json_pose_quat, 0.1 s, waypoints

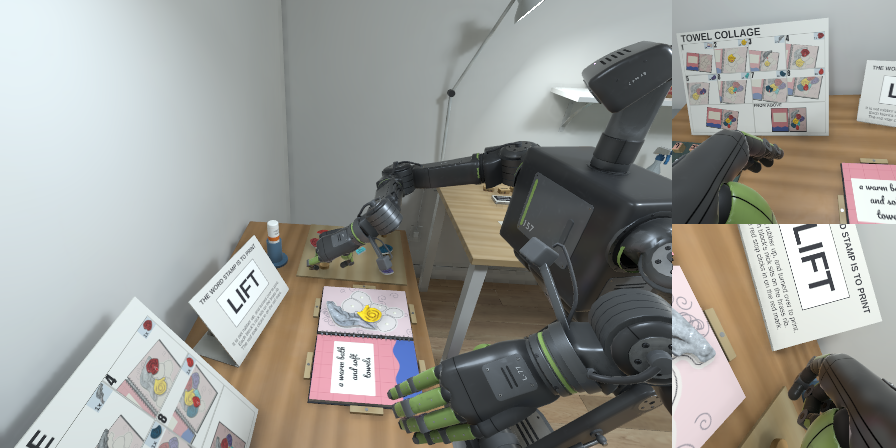R 538 -145 900, 4 -42 -91, 100 9 1, 36, tips 15 12 112, 15 82 113, 6 44 74, -10 41 66, -22 39 59. L 449 298 1059, 11 -46 -88, -97 -25 1, 96, tips 15 12 123, 21 -106 124, 4 -106 125, -13 -107 122, -28 -104 102. Base. Camera 623 543 1454, -12 -85 -52, -99 12 3
{"right": {"position": [0.538, -0.145, 0.900], "rotation": [0.160, 0.659, 0.721, -0.142], "gripper": 0.036, "thumb": [0.015, 0.012, 0.112], "index": [0.015, 0.082, 0.113], "middle": [0.006, 0.044, 0.074], "ring": [-0.010, 0.041, 0.066], "little": [-0.022, 0.039, 0.059]}, "left": {"position": [0.449, 0.298, 1.059], "rotation": [0.151, 0.768, -0.593, 0.191], "gripper": 0.096, "thumb": [0.015, 0.012, 0.123], "index": [0.021, -0.106, 0.124], "middle": [0.004, -0.106, 0.125], "ring": [-0.013, -0.107, 0.122], "little": [-0.028, -0.104, 0.102]}, "base": [0.000, 0.000, 0.000]}

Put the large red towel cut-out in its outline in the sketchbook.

{"right": {"position": [0.545, -0.217, 0.899], "rotation": [0.121, 0.812, 0.540, -0.184], "gripper": 0.035, "ring": [-0.010, 0.040, 0.065]}, "left": {"position": [0.449, 0.299, 1.059], "rotation": [0.154, 0.767, -0.592, 0.193]}}
